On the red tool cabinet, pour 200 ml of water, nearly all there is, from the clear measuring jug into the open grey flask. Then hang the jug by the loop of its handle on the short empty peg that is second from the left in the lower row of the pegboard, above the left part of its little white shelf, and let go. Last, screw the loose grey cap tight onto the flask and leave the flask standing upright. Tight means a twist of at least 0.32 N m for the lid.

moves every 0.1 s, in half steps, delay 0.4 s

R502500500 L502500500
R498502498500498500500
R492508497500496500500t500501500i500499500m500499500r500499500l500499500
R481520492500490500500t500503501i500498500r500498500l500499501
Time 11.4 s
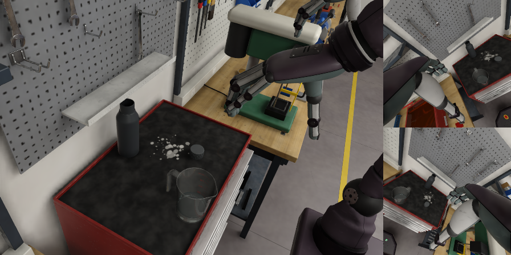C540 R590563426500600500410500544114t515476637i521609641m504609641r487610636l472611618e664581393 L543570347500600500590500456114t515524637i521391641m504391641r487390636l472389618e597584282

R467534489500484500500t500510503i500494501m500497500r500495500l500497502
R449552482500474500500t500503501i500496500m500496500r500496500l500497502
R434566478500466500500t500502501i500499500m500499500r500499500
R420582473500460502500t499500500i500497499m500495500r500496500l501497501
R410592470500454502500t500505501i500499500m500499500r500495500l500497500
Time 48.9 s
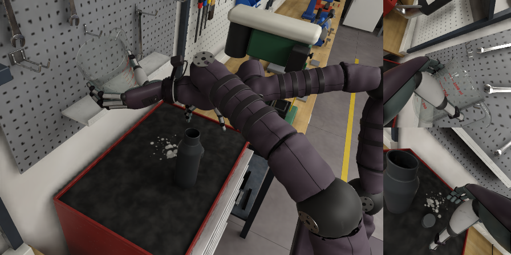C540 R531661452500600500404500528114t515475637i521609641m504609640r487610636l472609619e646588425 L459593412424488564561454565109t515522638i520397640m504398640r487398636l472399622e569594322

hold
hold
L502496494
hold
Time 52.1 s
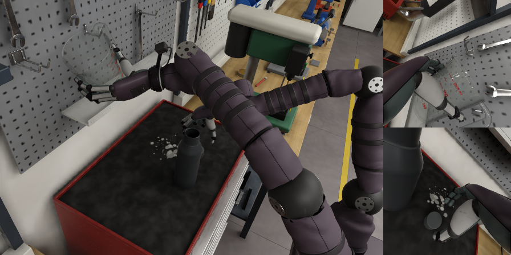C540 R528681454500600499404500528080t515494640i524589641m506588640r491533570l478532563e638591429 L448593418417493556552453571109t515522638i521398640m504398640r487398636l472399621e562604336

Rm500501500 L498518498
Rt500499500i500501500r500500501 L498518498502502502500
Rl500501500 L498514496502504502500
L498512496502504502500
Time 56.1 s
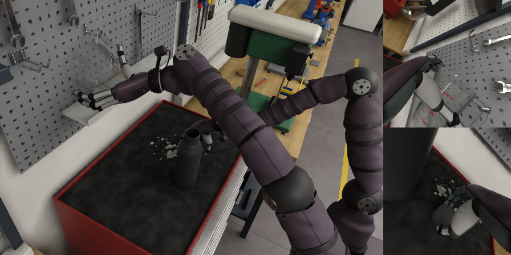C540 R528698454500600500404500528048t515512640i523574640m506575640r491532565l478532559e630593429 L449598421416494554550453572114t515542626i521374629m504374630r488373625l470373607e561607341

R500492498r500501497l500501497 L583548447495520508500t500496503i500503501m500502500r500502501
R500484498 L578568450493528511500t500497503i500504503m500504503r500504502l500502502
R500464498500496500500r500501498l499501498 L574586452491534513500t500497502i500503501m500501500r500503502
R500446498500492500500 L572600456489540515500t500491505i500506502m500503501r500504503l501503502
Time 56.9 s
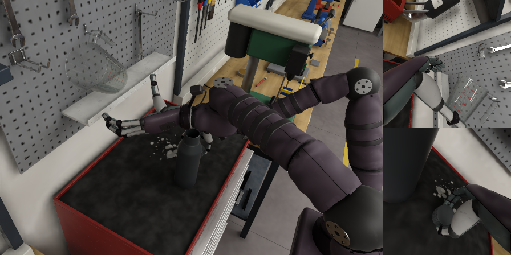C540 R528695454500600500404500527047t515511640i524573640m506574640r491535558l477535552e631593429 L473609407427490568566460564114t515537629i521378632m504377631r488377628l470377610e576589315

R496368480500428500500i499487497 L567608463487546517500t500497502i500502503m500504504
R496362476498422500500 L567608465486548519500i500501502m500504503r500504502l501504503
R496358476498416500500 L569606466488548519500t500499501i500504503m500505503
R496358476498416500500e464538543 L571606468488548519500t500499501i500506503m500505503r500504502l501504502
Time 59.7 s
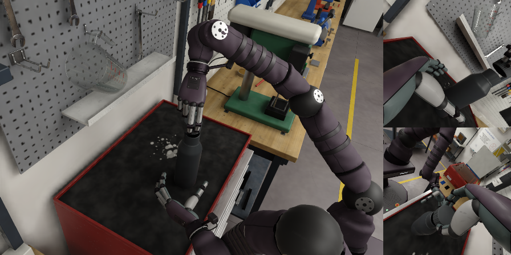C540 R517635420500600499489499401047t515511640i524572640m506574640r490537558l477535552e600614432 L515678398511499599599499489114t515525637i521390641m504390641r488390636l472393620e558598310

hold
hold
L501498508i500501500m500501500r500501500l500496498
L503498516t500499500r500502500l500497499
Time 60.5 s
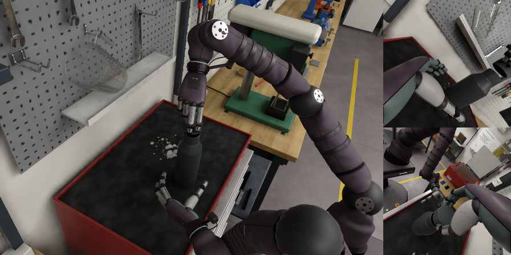C540 R517635420500600499489499401047t515511640i524572640m506574640r490537558l477535552e600614432 L515678399511499599599499489114t515525637i521391641m504391641r488390636l472392620e558599311

L508498569i500503500m500504500l500502501
L509498563t500497500i500502499m500505500r500506500l500504500
L508498551i500504500m500505500
L507498541t500497500i500504500m500504500r500504500l500503499
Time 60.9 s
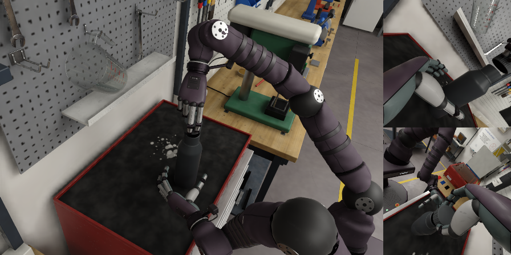C540 R517635420500600499489499401047t515511640i524572640m506574640r490537558l477535552e600614432 L515678407511500599599500489110t515519639i521395641m504393641r488393636l472393620e558599315

L506498529t500497501i500501500m500501500
L504498518t500489502i500505500m500502500
L503498510t500497501i500501500m500501500
Lt500494501i500504500m500503500
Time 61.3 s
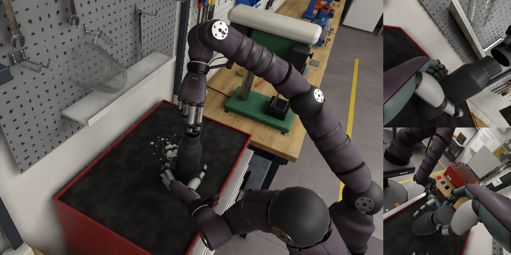C540 R517635420500600499489499401047t515511640i524572640m506574640r490537558l477535552e600614432 L517678417512500599599500488101t515515640i521399641m504400641r488399636l473398621e558601321

Lt500506499i500499500m499500500
Lt500500499i500505500m500506500r500507500l500507500
Lt500494499i500511500m500512500r500513500l500513500
Lt500491499r500513500l500512500
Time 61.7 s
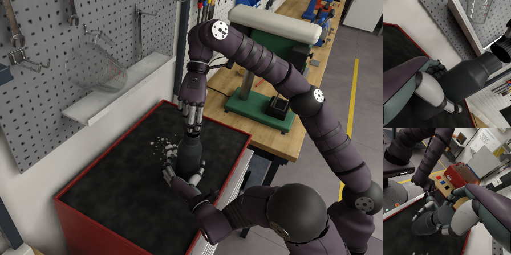C540 R517635420500600499489499401047t515511640i524572640m506574640r490537558l477535552e600613432 L517678420512501599599500488092t515509641i521402641m504402641r488401636l472398620e558601323

Lt500492499i500511500m500512500r500512500l500512500
Lt500492500i500499500m500500499r500505500l500506500
Lt500494501i500502500m500500499r499500500l500503500
Lt500483500i500507499m500503499r500501500
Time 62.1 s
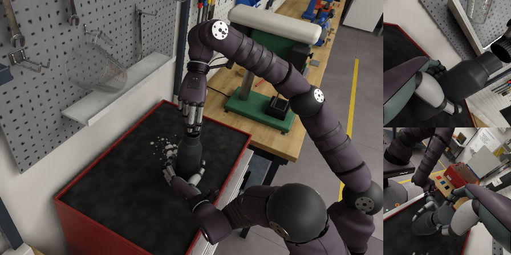C540 R517635420500600499489499401047t515511640i524572640m506574640r490537558l477535552e600613432 L517678420512501599599500488080t515506640i521410641m504411641r488410636l473408621e558601324

Lt501472499i500515498m500508499r500503500
Lt501471498i500515498m500509499r500504500
Lt501470498i499517498m500511499r500505500l500502500
hold
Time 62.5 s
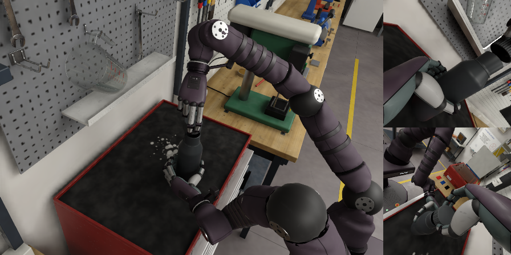C540 R517635420500600499489499401047t515511640i524572640m506574640r490537558l477535552e600613432 L517678420512501599599500488074t515502640i521413641m504413640r487414636l473416620e558601324

hold
R504500500 Ll500502500
R506502502496500500500
R509504507492500499500
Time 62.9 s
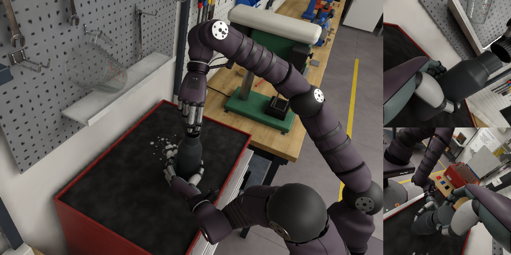C540 R517635420500600499489499401047t515511640i524572640m506574640r490537558l477535552e600614432 L517678420512501599599500488071t516500640i521415641m504414640r487414636l473416620e558601324

R509508509488500501500 Lt500470497
R509510513484500501500
R507510511484500503500
R505512508486500501500
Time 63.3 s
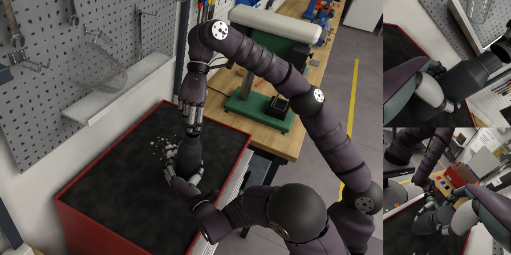C540 R517636420500600498489498401047t515511640i524572640m506574640r490537558l477535552e601614433 L517678420512501599599500488071t516501640i521415641m504415641r487414636l472417620e558601324

R504514504488500501500
R502514502
R502510498t502528494m500486495
R500506494
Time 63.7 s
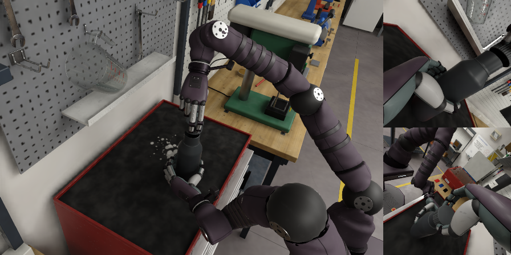C540 R518637422499600490489490401047t515511640i524572640m506574640r490537558l477535552e602615436 L517678420512501599599500488070t516501640i521415641m504415641r487414636l472417620e558601324

R501504488 Lt499470498i500516498
R501502486502500500500
R501500484504500500500
R501500486510500499500
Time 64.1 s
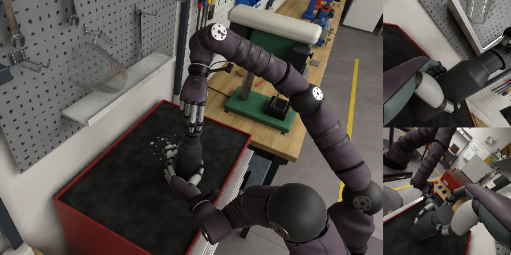C540 R518640422499599486489486402047t516511640i524572640m506574640r490537558l477535552e603616439 L517678420512501599599500488070t516501640i521415641m504415641r487414636l472417620e558601324

R501502486514500499500
R501506490518500499500
R502510494518500499500
R502512496514498499500
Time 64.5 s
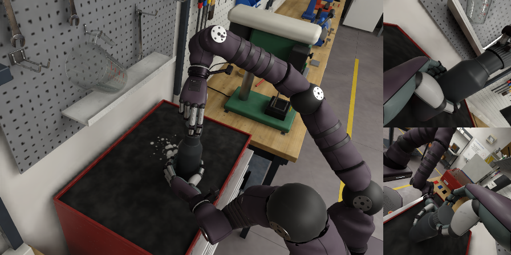C540 R518640420499599487489487401046t516512640i524572640m506574640r490537558l477535552e604616439 L517678420512501599599500488071t515501640i521415641m504415641r487414636l472417620e558601324

R502512498512494499500
R502514500506488499500
R502514500504482500500
R502514500502480500500
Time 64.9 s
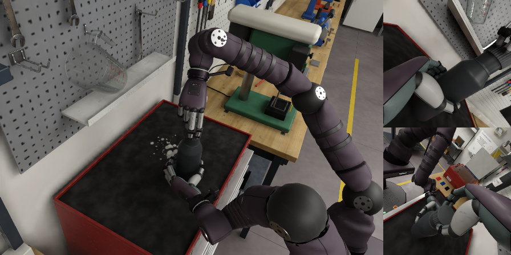C540 R518641420500600497489496401046t516512640i524572640m506574640r490537558l477535552e604614437 L517678420512501599599500488070t515501640i521415641m504415641r487414636l472417620e558601324

R502512498500480500500
R502512498500482500500
R502510498500486500500
hold
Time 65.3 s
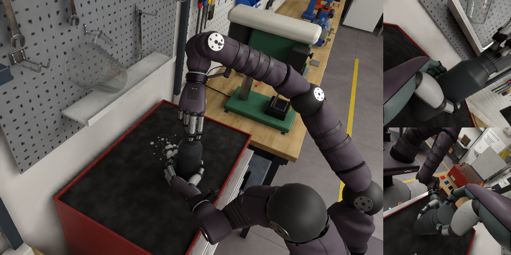C540 R518644420500600500496500400046t516512640i524572640m506574640r490537558l477535552e603614436 L517678420512501599599500488071t515501640i521415641m504415641r487414636l472417620e558601324

Lt498469498r501505499
hold
hold
R502500498
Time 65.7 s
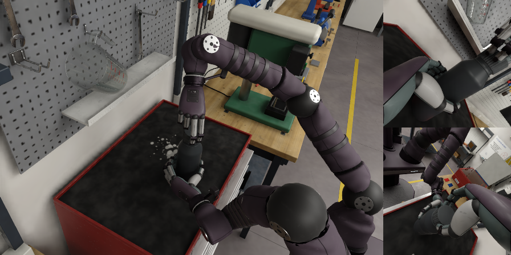C540 R518646420500600500505500400046t516512640i524572640m506574640r490537558l477535552e600617435 L517678420512501599599500488071t515501640i521415641m504415641r487414636l472417620e558601324

R502502498
R502502498500506500500
R502502498500528500500
R502502498502554500500
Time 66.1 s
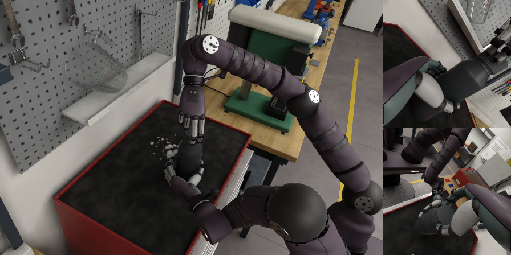C540 R518646420500600500506500400046t516512640i524572640m506574640r490537558l477535552e600617435 L517678420512501599599500488071t515501640i521415641m504415641r488415635l472417620e558601324

R502502496502582500500
R502502496502602500500
R502502496500614500500
R500500496500618502500
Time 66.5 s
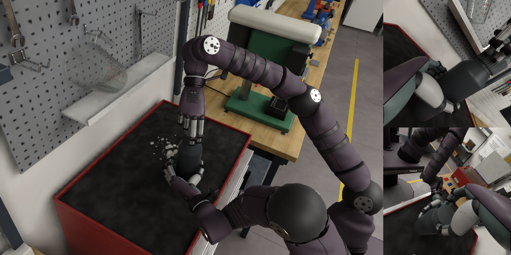C540 R518646420500600500499500400047t516512640i524572640m506574640r490537558l477535552e601616436 L517678420512501599599500488071t515501640i521415641m504415641r488415635l472417620e558601324

R500500496500620502500
R500502498502620502500
R500502498502620502500
R500500498502618502500
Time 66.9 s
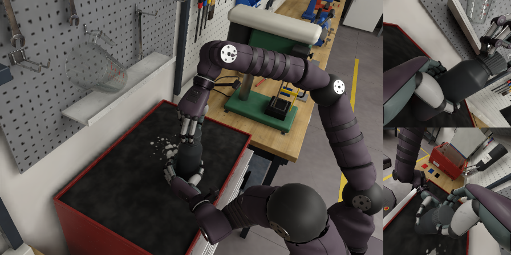C540 R518647419501600501448502415046t516511640i524572640m506574639r490537558l477535552e616606439 L517678420512501599599500488070t515501640i521416641m504415641r488415635l472417620e558601323

R498500498502618502500i498488498
R498500498502618502500
R498502498502620502500
R498502498502620502500 Lt500469498
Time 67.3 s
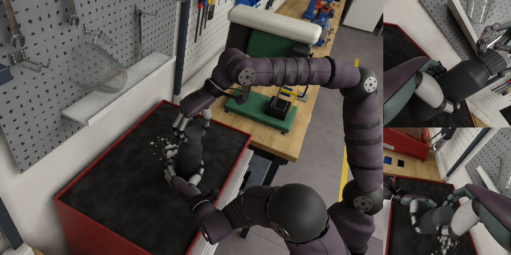C540 R518647419502600500406502465046t516511640i524571640m506574639r490537558l477535552e631594430 L517678420512501599599500488071t515501640i521415641m504415641r488414635l472417620e558601324

R498502500504620500500
R498502500504620500500
R496502502504620500500
R498502502504622500500
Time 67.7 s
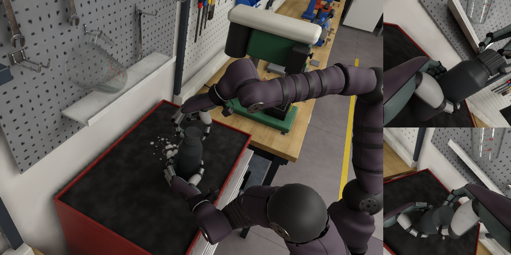C540 R517647419502600499404502528047t516511640i524572640m506574639r490537558l477535552e635589421 L517678420512501599599500488071t515501640i521416641m504415641r488415635l472417620e558601324

R498502502502622498500
R500502502502622498500
R502502502502620496500
R502502500502620496500
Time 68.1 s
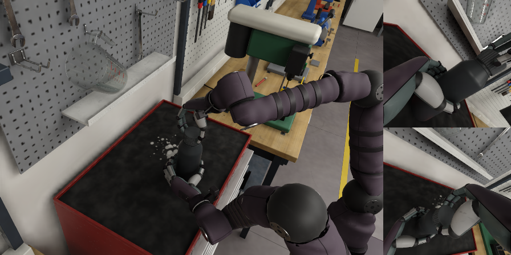C540 R516647419500600498441501580047t515511640i524571640m506574639r490537558l477535552e628589416 L517678420512501599599500488071t515501640i521415641m504415641r488415635l472417620e558601324

R504502500502620496500
R504502500502596498500
R504502498502562498500
hold
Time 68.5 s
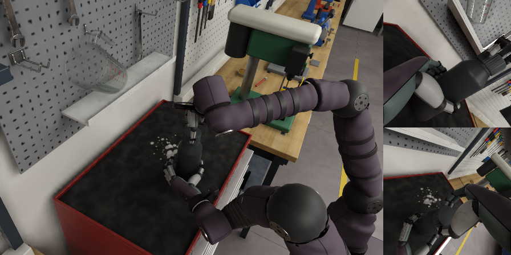C540 R516647420499600499503501600047t515511640i524571640m506574639r490537558l477535552e613593408 L517678420512501599599500488071t515501640i521415641m504415641r488415635l472417620e558601324

hold
Rt504528494
hold
Rt504527495i498489498
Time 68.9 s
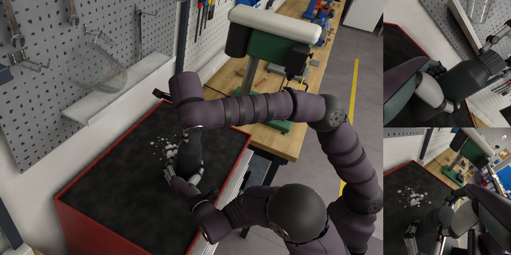C540 R516647420499600500549500587046t515511640i524571640m506574639r490537558l477535552e598601401 L517678420512501599599500488071t515501640i521415641m504415641r488415635l472417620e558601324

Rt501513498i499495499m500493498
Rt499500500i501500500m500501500
Rt499498500i500502500m500502500 L502498498
Rt499496500i500504500m500504500
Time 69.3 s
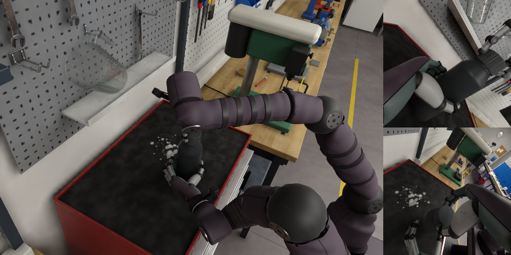C540 R516647420500600500552500586047t515511639i524571640m506574639r490537558l477535552e597603400 L517678420512501599599500488071t515501640i521415641m504415641r488415635l472417620e558601324

Rt500494500i499507500m500506500r500498503l501499503
Rm500505501r501497507l501498505
Rt501498500i500503500m500501501r501496508l501498505
Rr501498508l500499506
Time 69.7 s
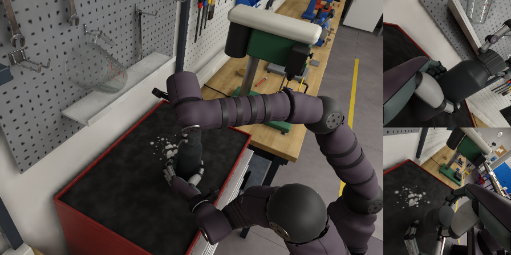C540 R516647420500600500552500586051t514509640i524573640m506576639r490537558l477535552e597603400 L517678420512501599599500488071t515501640i521416641m504415641r488415635l472417620e558601324

R502498498498486500500r500499505l500498505
R502498498498468500500t500501500r500500503l500499504
R502498498500440500500r500500502l500499502
R504498496500414500500
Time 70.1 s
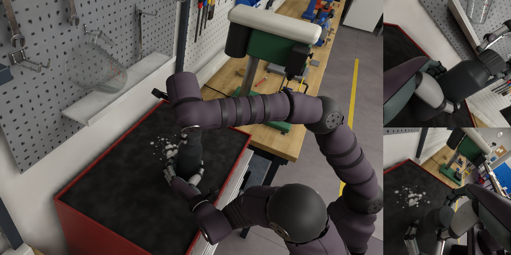C540 R516647420500600500552500586061t515504640i524579640m506580640r491533565l478533557e597603400 L517678420512501599599500488070t515501640i521416641m504415641r488415635l472417620e558601324

R504498494500396500500
R504498494500386500500
R504498494502382502500e604458557
R504498496502380502500
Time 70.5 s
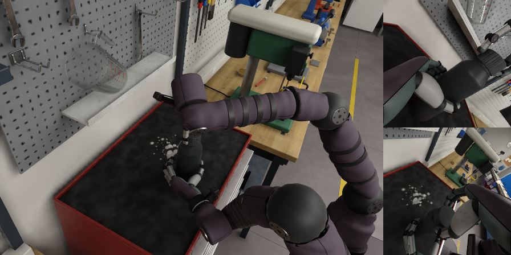C540 R516648420500600499534501594060t515505640i524579640m506579640r491533570l478532562e600600402 L517678420512501599599500488070t515501640i521416641m504415641r488415635l472417620e558601324

R506496495500380502500
R506496495500380502500
R506496497500404502500
R504496496500438502500
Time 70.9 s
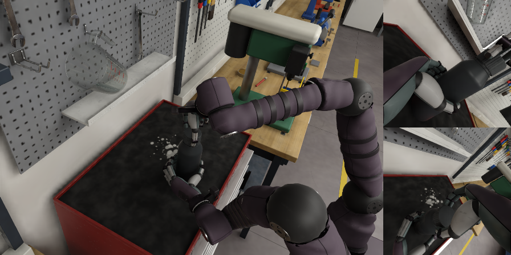C540 R516648420501600500473501596060t515505640i524579640m506579640r491533570l478532562e615592409 L517678420512501599599500488070t515501640i521416641m504415641r488415635l472417620e558601324

R502496498
R502498498500490502500t500501500i500499500m500499500
Rt500512500i500488500m500488500
R502498500
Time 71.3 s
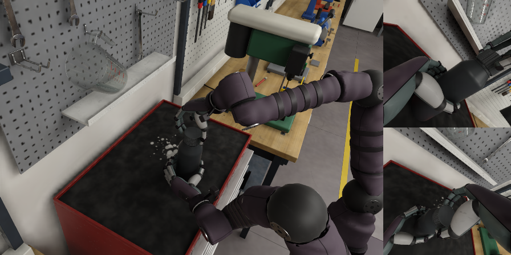C540 R517648419501600501423501564060t515505640i524579640m506579640r491533570l478532562e629588416 L517678420512501599599500488070t515501640i521416641m504415641r488415635l472417620e558601323

Ri500490500m500490500
Rt500505499i499500499m500498498r500500499
Rt501517498i498495498m500494497r500500496l500501497
Rt502528495i498490496m499489494
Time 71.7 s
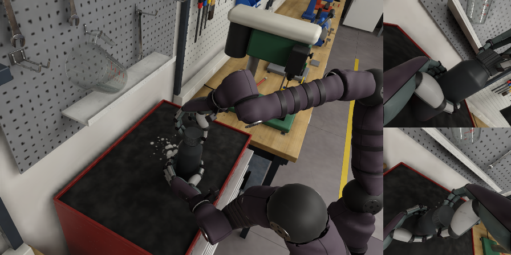C540 R517647419500600501418500558050t515509640i524573641m506574641r491533570l478532562e632588417 L517678420512501599599500488070t515501640i521416641m504415641r488415635l472417620e558601323

R502498498500514500500i498488496m499487495r500500496
R502498500500536500500t501529494i498485496m500484495r500501496l500501497
R500498500500556500500
R500498500500570500500r500501497l500501497
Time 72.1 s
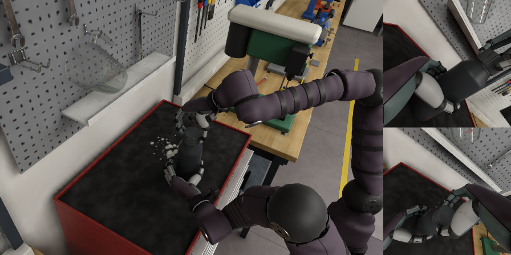C540 R517647419500600501419500558049t515510640i524572640m506574641r491533568l478532561e632588417 L517678420512501599599500488070t515501640i521416641m504415641r488415635l472417620e558601323

R500498500500576500500r500501497l500501497
R500498502502578500500
R500498502502578500500m499484495r500501497l500501497
R502498502502578500500
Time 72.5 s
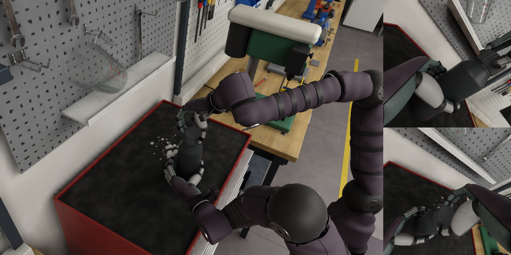C540 R516648419501600500431501573047t515511639i524572640m507574640r491534563l477534557e630588416 L517678420512501599599500488071t515501640i521416641m504415641r488415635l472417620e558601323

R502498502500578500500t504529494r499501498l500501498
R502498502500578500500
R502498500500578500500
R504498502500580498500t509529495i498487497m499483495r500501499
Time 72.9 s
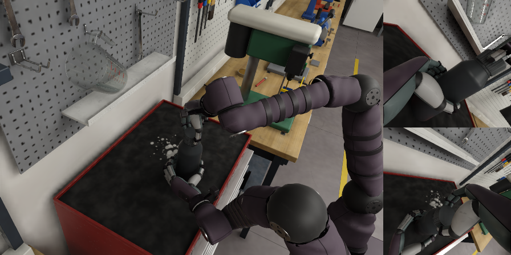C540 R516648419500600500468501595047t513511639i524571640m506574640r491535560l477535554e621590411 L517678420512501599599500488071t515501640i521416641m504415641r488415635l472417620e558601324

R504498500500570498500
R502498500500500500500t514529494i498488497 L502498500500500500500t501468498i498515498m501509498
hold
Rt516530494
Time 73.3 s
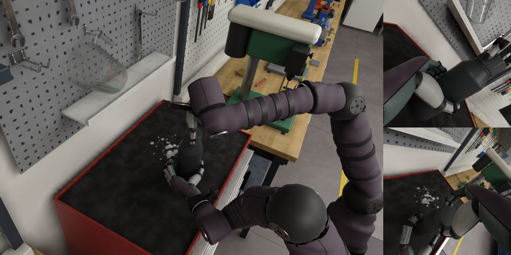C540 R516648420500600499509501600046t508511639i524570640m507574640r490536558l477535552e610594406 L517678420513501599599500487071t515501640i521416641m504415641r488415635l472417620e558601323

R504498498 L504498500
hold
Rt509528495m499485495 Lt501470498
Rt504514499i499494499m500492498 Lt500486500i500507499m500504499r500502500l500501500
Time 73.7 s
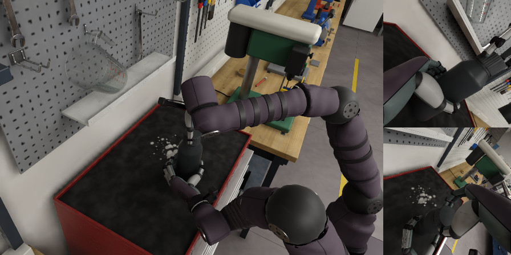C540 R516648420500600499516501599047t512510639i524570640m506573640r491536557l477535552e606596404 L517678420514501599599500486071t515501640i520415641m504415641r488415635l472417620e558602323

Rt499500500i500501500m500500501 Lt500501500i500499500m500499500r500499500l500499500
Rt500499500m500501500 Lt500502500i500498500m500498500r500498500l500498500
Lt499500500i499500500m501500500r500499500l500499500
Rt501498500i500502500m500502500 Lt500501500i500498500m500498500r500498500l500498500
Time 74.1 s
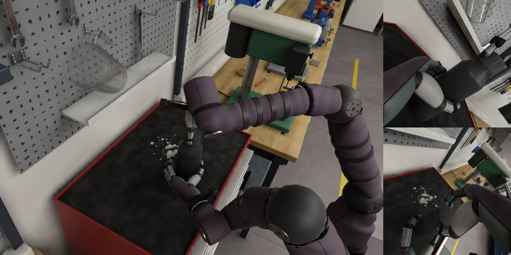C540 R516648420500600499513501599047t514510640i524571640m506573640r491536557l477535552e608595405 L517678420514500599599500486071t515501640i520415641m504415641r488415635l472417620e558602323

Ri500502500m500502500 Lt500503500i500497500m500497500r500497500l500497500
Rt501498500i500502500 Lr500498500
Rt501498500i500503500m500502500r500500501 Ll500497500
Rt501498500i500504500r500498506l500498505 Lt500503500i500497500m500497500r500497500l500493500
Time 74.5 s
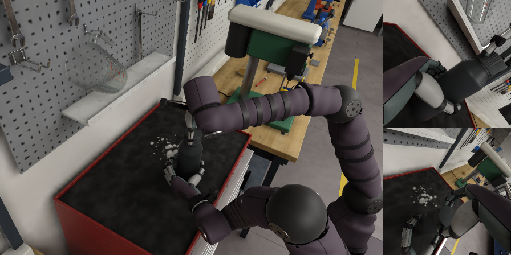C540 R516647420500600499514501599051t512508640i524572641m506575641r491536557l477535552e607596404 L517678420513501599599500487075t515503640i520413641m505413641r488413635l472416620e558601323

Rt501500500i499503500m500500499r501496508 L502498498t500502500i501498500m500498500
R502496500t501497500i499505500m500503500r501496508l500498505 Lt500505500i501495500m500495500r500494500l500491500
R502494500t501499500i500501500m500501500r500498506l500498505 Lt500502500i501498500m500498500r500497500l500496500
R502484500t501495500i500506500m500506500r500500504l500498505 L502498498t500505500i500494500m500494500r500494500l500493500
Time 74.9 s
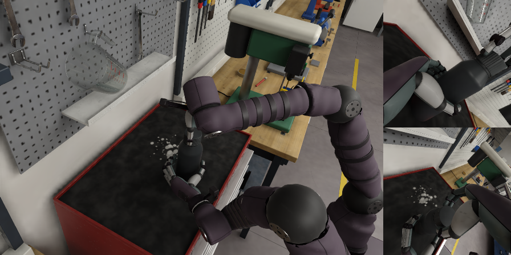C540 R516648420500600499514501599056t514506640i524576641m506578641r491536558l477535552e607596404 L517678420513501599599500487081t515506640i520411641m504410641r488411635l472412620e558601323

R502474498t500498500i500501500m500501500r500500503 L502498496t500502500i500498500m500498500r500498500l500498500
R506458497t500494500i500506500m500506500l500500502 L501498486t500506500i500493500m500493500r500494500l500497501
R512444495t500499500i500501500m500501500 L500498472t500503500i500498500m500499500r500499500l500497500
R523430490t500495500i500505500m500506500 L496498453t500504500i500493500m500493500r500493500l500494500
